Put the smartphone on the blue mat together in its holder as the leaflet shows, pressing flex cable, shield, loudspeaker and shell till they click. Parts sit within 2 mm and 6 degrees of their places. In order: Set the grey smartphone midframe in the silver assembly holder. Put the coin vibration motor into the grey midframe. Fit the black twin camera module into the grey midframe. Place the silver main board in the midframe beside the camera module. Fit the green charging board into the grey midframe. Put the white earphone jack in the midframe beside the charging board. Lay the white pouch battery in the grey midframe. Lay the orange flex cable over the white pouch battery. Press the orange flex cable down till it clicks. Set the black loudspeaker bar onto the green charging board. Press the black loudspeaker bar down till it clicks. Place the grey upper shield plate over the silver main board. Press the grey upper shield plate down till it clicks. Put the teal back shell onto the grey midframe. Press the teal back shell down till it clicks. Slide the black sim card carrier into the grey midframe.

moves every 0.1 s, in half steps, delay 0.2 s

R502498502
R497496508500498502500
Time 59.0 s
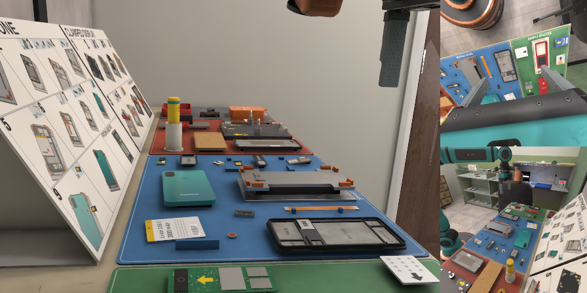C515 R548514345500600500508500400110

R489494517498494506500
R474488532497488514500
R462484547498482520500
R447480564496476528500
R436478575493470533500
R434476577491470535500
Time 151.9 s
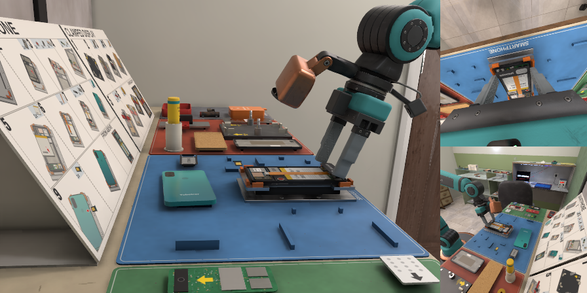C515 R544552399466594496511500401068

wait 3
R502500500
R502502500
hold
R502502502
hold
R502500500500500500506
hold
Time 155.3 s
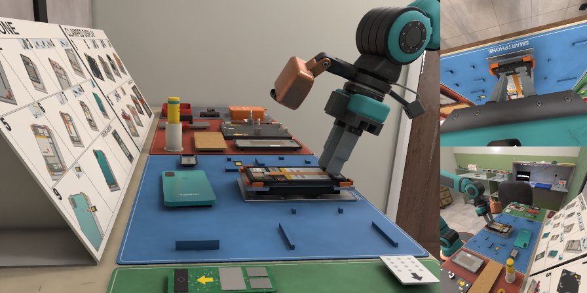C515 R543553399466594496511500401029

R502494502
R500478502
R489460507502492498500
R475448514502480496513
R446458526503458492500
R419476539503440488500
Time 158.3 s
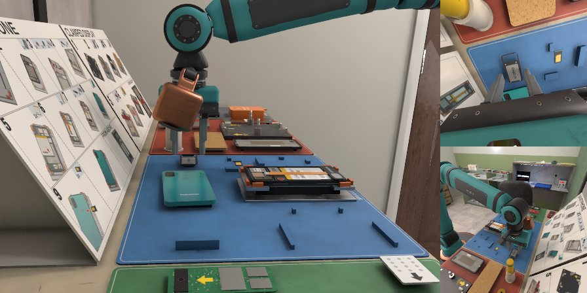C515 R483556428500600500600500509042

R502524502
R502514500
hold
hold
hold
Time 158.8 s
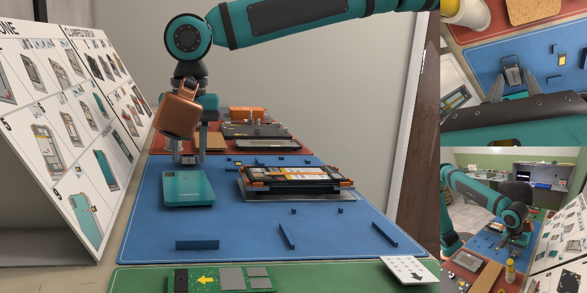C515 R483560428500600500600500509042

R502498500500500500491
hold
hold
R502498500500500500497
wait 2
R502478500
R502456500500502502500
R506428496500512502500
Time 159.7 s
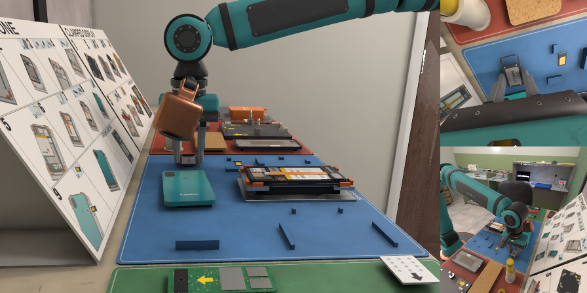C515 R483560428500600500600500509034

R511418491500528500500
R523432480500556500500
R532460473500582500500
R538482467500598500500
R540494467500604500500
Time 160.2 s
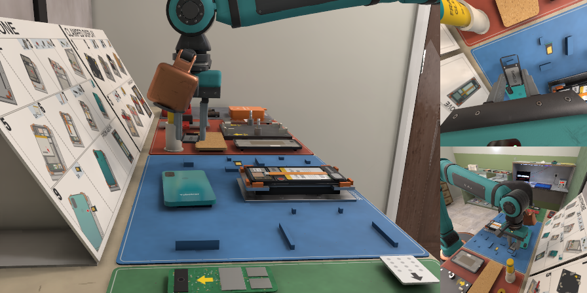C515 R484547427500600500600500493034

R539496465500606500500
R539498465500606500500
R539498465500606500500
R540498467500606500500
R540496467500606502500
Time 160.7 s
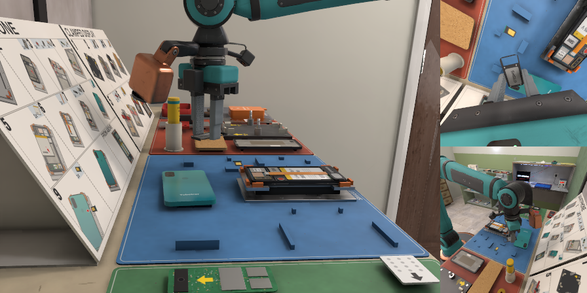C515 R492545419500600500566500424034

R539498465500604502500
R540498467500604500500
R540498467500604500500
R539498465500606500500
R539496465500606500500
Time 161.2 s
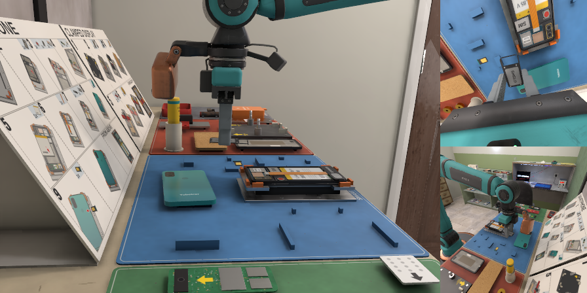C515 R501545411500600500490500400034

R539496465500606500500
R538498467500604500500
R538500467500604500500
R536504469500598500500
R530518476500578500500
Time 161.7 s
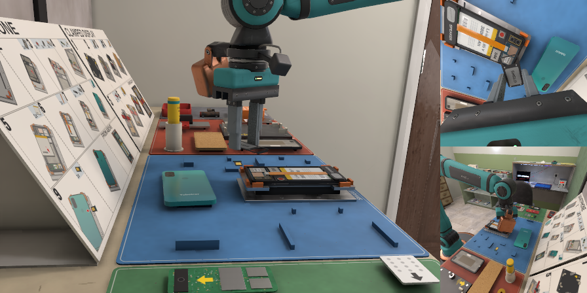C515 R509545404500600500421500439034

R523532482500556500500
R513534491500530500500
R508532497
R502520500
R502512500
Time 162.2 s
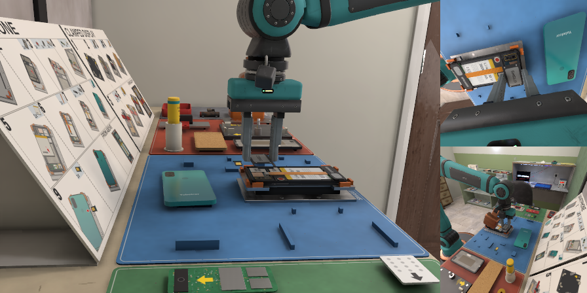C515 R515551398499600500400500491034

hold
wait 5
R502498502
R502500502
hold
R502500500500500500506
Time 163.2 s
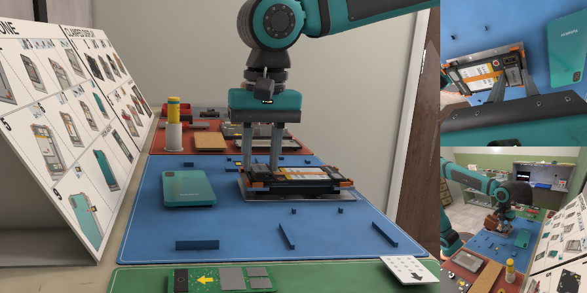C515 R515553398500600500400500491034

R500498500
hold
hold
hold
hold
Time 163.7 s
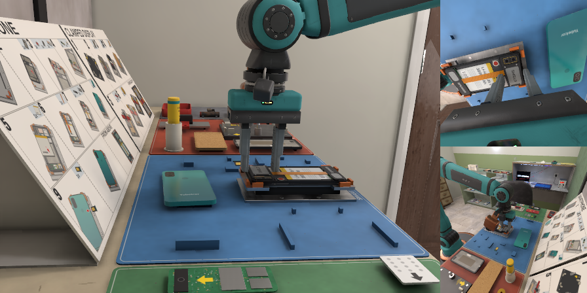C515 R515554398500600500400500491040

R502494502
R502490500
R504490494
R503494486
R503498488
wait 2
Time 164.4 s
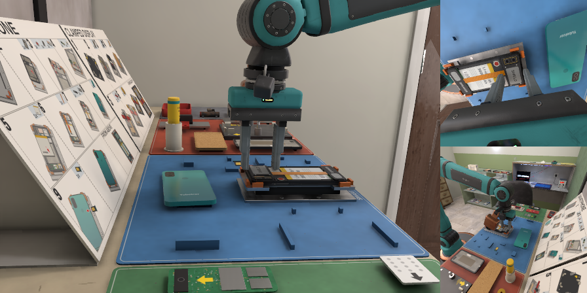C515 R515553397500600500400500491040

R502498500500500500470
hold
hold
hold
hold
